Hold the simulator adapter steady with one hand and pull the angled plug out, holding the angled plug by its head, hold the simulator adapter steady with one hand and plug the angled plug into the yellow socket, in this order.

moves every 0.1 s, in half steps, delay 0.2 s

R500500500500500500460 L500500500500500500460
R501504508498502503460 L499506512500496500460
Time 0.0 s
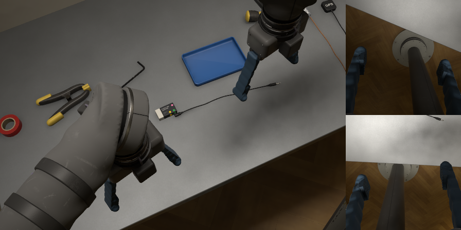C563 R533674356500600500580500560124e600633400 L472676303500600500580500560124e435607228

R502512521495504511460 L500518530500488500460
R508524543490508520460 L500536557500478500460
R517534565486512529460 L501550583500470500460
R525538581485516534460 L501562597500464500466
R533540591484520535460 L500566604502460501500
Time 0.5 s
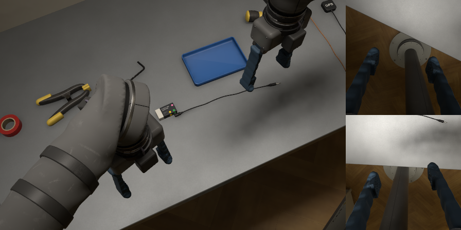C563 R534677360492600496582509557084e606636400 L472680309500600500575500566084e435608233

R534542592486522537460 L500568604502458501500
R531544590486522537477 L500570604502456501500
R521546583487520538500 L499570603502456501500
R509548576486520539500 L498570600502454501500
R496552564486520539500 L498570598503454500500
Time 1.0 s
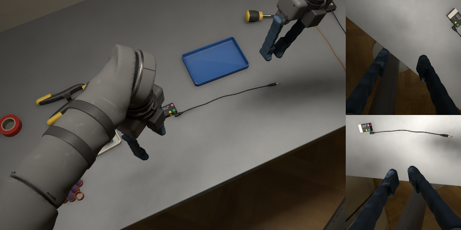C563 R540686380465593487583537542017e642644390 L472695332500600499551501586050e439617254

R483554557488520541500 L499570593503454500500
R471556546488520541500 L499570589503456502500
R462558539490520540500 L499570583503456502500
R455558531490522540500 L500568577502456501500
R451558523492524538500 L498568570502454501500
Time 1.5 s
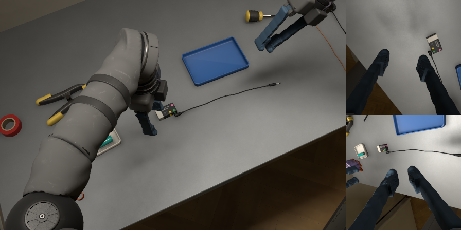C563 R537698393438577485573564525017e657642378 L471710353500600499518501598050e447629273

R447556518492526538500 L498566563502454501500
R443554513494526538500 L499564556503454502500
R440554508496530536500 L499564546503456502500
R439550502496532532500 L500562537502456501500
R446542495496530529500 L500556527502460501500
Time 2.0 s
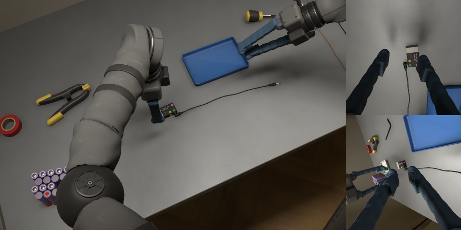C563 R526710398417555494555583509017e656644379 L471725367500600499484501599050e457641286

R457532491496524522500 L500544517502466501500
R473522493498518513500 L500528507502478501500
L499514502
hold
hold
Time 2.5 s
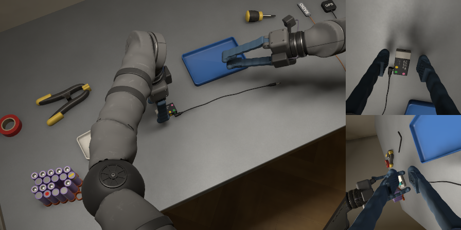C563 R517718398409540510540592498017e649650385 L471735372500600499459501591050e464650291

hold
L500500500502500501491
L500506500
L500514500
L501526498
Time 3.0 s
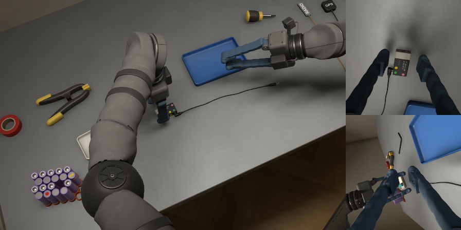C563 R517718398409540511540592497017e649651385 L471735372500600500459500591050e463651291

L503532500498498499500
L503532500
L500526500
hold
hold
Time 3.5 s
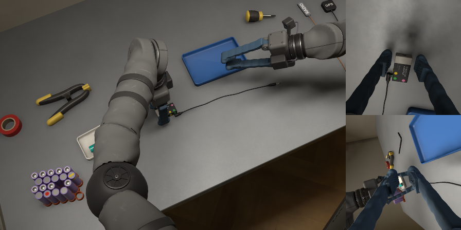C563 R517718398409540511540592497017e649651385 L472741372500600499458501591041e465654291

hold
hold
R491506498500506503500 L500500500502500501460
R482512494500514507500
R471520489501524513500
R465524484499532514500 L500500500
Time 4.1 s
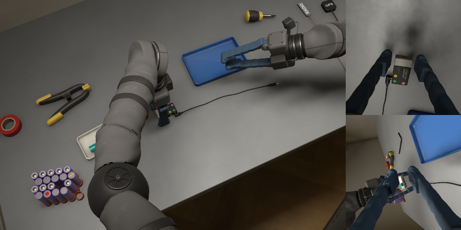C563 R516718398409540511540592497017e648651385 L472742371500600500458500591041e465655291

R464526478501536513500
R465524474502540511500
R468520466503540510500e417570526
R470516460505542506500
R466510455508542506500 L500496500
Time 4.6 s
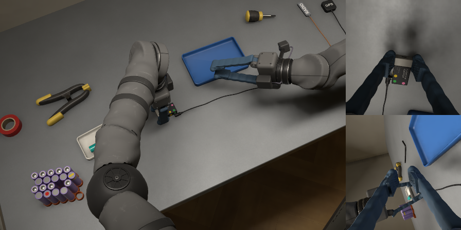C563 R509723394410531532529595489017e637661390 L472742371499600500458500591028e464655291

R464506451508540506500 L500490500
R459502450508540509500 L500480500498500499500
R458500449508540509500 L500476500
R454504451510540510500 L502472501495498496500
R453510453509540512500 L503472500494496495500
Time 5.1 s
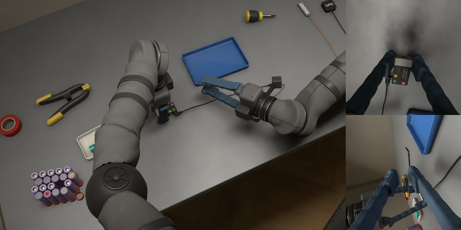C563 R501725384423524559520597487017e616681391 L472741371499600500458500591028e464654291

R453520453509542512500 L504474501491492496500
R457526451509540512500 L506478499489490495500
R465528452507534508500 L504484501489492495500
R475524459506526505500 L504490501491494496500
R486516475
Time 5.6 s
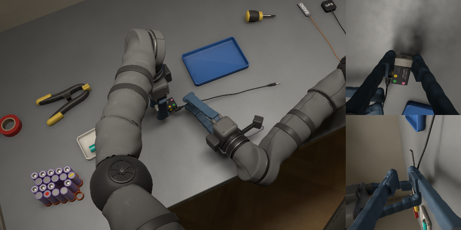C563 R491728374442514580509599489017e593709374 L472735372503600495454506589028e467651294

L503498500
hold
R500500500500500500500
hold
R499500502
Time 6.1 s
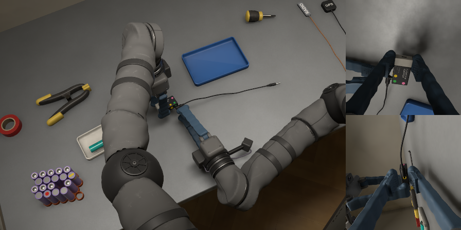C563 R488732368452511587505599491017e585718363 L473733372505599491452510587028e471651296

R496500505
R493502512
R490502520
R488502526500502500500
R488502523
R490502517
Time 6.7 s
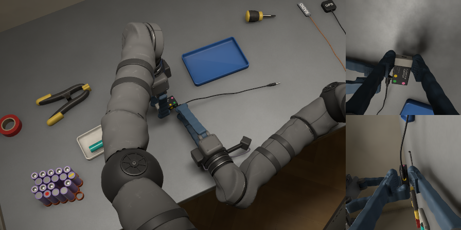C563 R487732370452511587505599491017e585718364 L473733372505599491452510587028e471651296

R493502510
hold
hold
hold
R500500500500500500483
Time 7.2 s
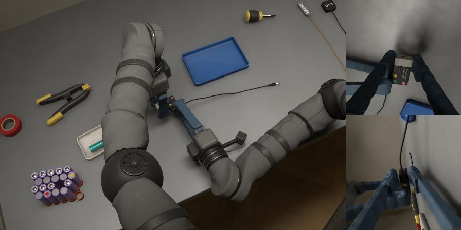C563 R485732374453511587505599491017e584716365 L473733372505599491452510587028e471651296

hold
hold
hold
hold
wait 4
R502500497 L500500500
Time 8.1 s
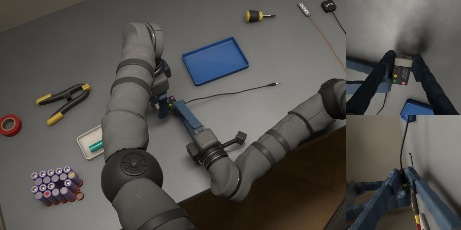C563 R485732374453511587505599491007e584716365 L473733372505599491452510587028e471651296

R505500494
R505498489
R508498486
R509498482
R510498480
R511498478
R509498482
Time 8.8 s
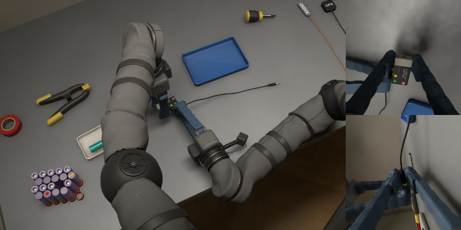C563 R486732373453511588505599491007e584717364 L474733371505599490453511588028e471651296

R502498487
R495500489
R490500493
R488500493
R488500496
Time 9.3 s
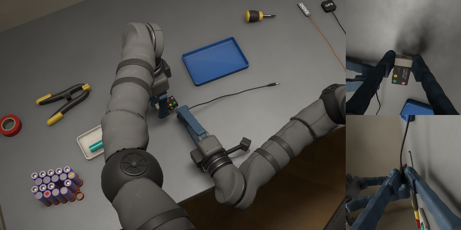C563 R487732369453511587505599491007e584719362 L473733372505599491452510587028e471651296

R491500498
R494500501
hold
hold
hold
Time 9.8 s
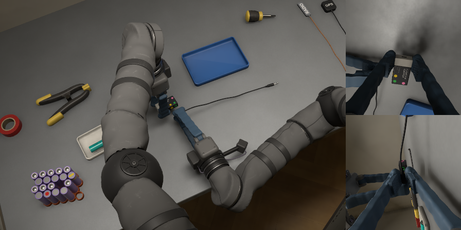C563 R485732368453511587505599491007e582719361 L473733372505599491452510587028e471651296

R499500502
R496500505
R495502506
R494502508e493492510
R496502509
R496502509
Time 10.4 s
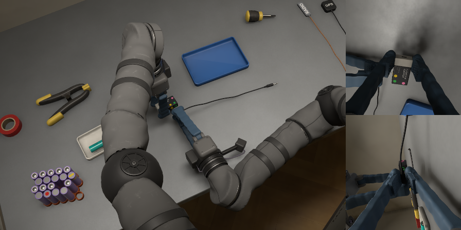C563 R484732369453511587505599491007e582719361 L473733372505599491452510587028e471651296

R496502509
R495502511
hold
hold
hold
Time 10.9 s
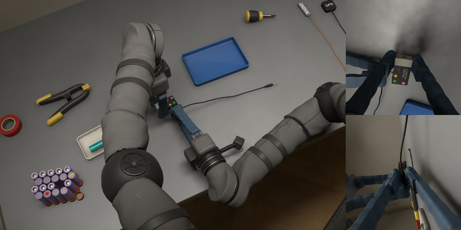C563 R483732371452511587505599491007e581717363 L473734372504600491452510587028e471651296

R496500509
R494502515
R491502518
R491502518
R492502521
R491502523
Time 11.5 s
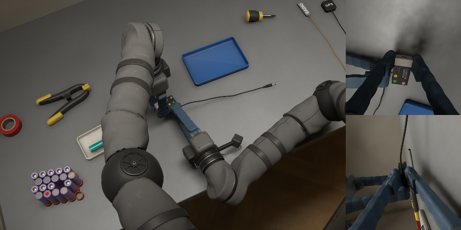C563 R482732372452511587505599491007e581717364 L472734372504600491451510587028e471651296

hold
hold
R501500506
R504500501
R505500496
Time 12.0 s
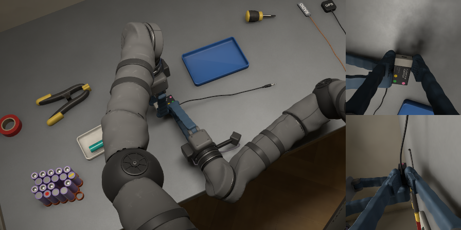C563 R481732373452511587505599491007e580716365 L472734372504600492451509587028e471651296

R505498494
R505498494
hold
hold
R501500496
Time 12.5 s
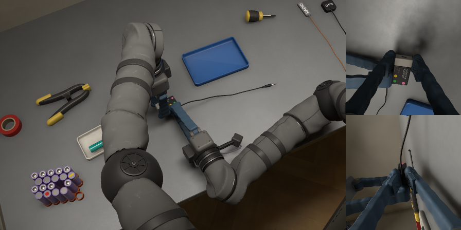C563 R482732372453511587505599490007e581717364 L473733371505599491452510587028e471651296

hold
hold
R502500497500500500519
hold
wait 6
R502500494
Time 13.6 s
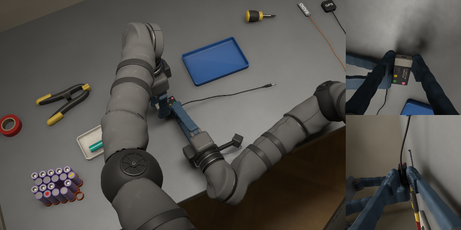C563 R483732372453511587505599490023e581717364 L473733371505599491452510587028e471651296

R510496483
R522490467500498500500
R534482453500496500500
R545474449502492501500
R550464452503490500500 L498500499502500501500
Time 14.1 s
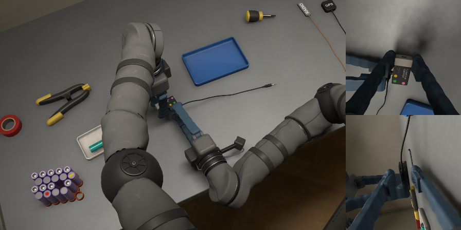C563 R484732369452511587505599490026e582718362 L473733372505599491452510587028e471651296

R554456460503488500500 L497502500505502504500
R554448470500488500500 L494504501509506504500
R550450479500488500500 L494510501511508505500
R540458490500488500500 L494518501511508505500
R526472495 L496528499509508504500
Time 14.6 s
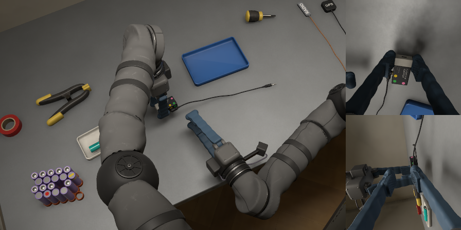C563 R495724359445511583506599491026e591719363 L472734371503600493453507588028e469651294

R514484498502496501500 L498536499508506503500
L498536499
L500528500
L499516502
hold
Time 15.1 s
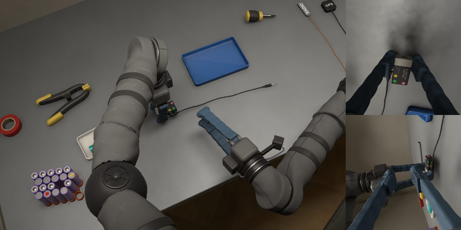C563 R501717358441511580507599492026e596716367 L472740371500600500458500591028e464653291

hold
hold
L501500498500500500521
hold
L500500500
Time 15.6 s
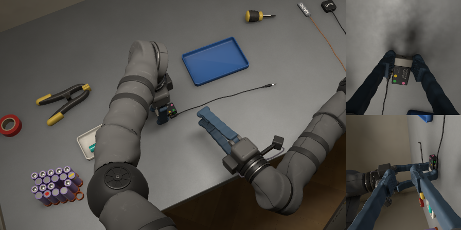C563 R501717358441510580507599492026e596716367 L471742372499600500458500591028e465655291

hold
hold
hold
L500498500
L500486500
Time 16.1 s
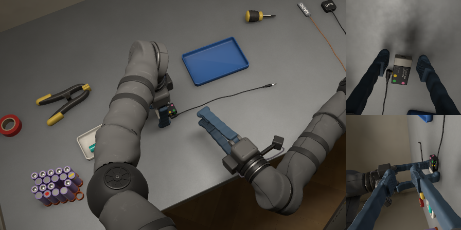C563 R501717358441510580507599492026e596716367 L471742372499600500458500591049e465655291

L501468498
L508442493
L514420488e476452485
L524410478
L533414472
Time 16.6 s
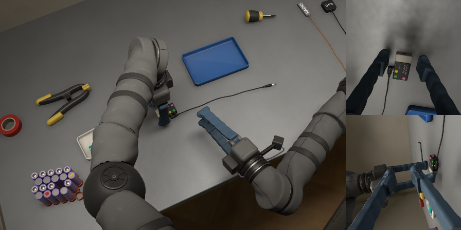C563 R501717358441510580507599492026e596716367 L472737371499600500458500591049e463651291

L534434470
L528456476
L517478483
hold
hold
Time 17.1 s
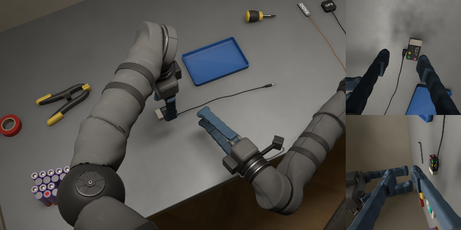C563 R501717358441510580507599492026e596716367 L478721366499600500458499591049e458640286

L500500500
hold
hold
hold
hold
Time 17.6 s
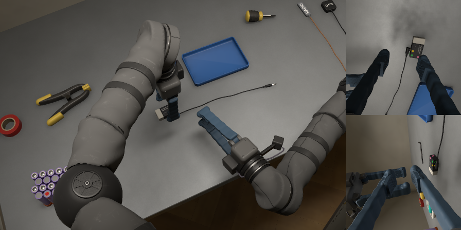C563 R501717358441510580507599492026e596716367 L479719365499600500458500591049e457640286

hold
hold
hold
hold
hold
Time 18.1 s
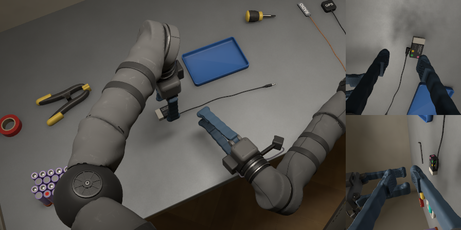C563 R501717358441510580507599492026e596716367 L479719365499600500458500591049e457640286

done
